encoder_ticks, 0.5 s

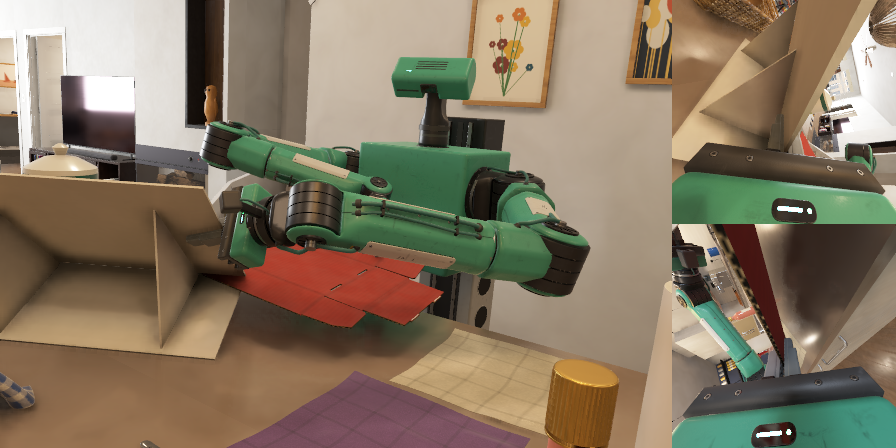R joints 102 10 -100 138 -157 76 18, 397 139 1014, 63 66 -40, -38 -19 -91, 3. L joints 85 36 -74 71 137 -48 -3, 781 100 1090, 28 -92 -29, -48 -39 79, 2. Torso joints 551. Base. Camera 1220 814 1286, -70 -68 -20, -70 71 6
3211,2159,906,3617,265,2912,2250,3,3016,2461,1203,2853,3611,1499,2017,2,551,0,0,2048

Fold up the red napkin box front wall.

3215,2158,908,3615,284,2909,2244,0,3019,2457,1201,2846,3609,1494,2019,0,551,0,0,2048
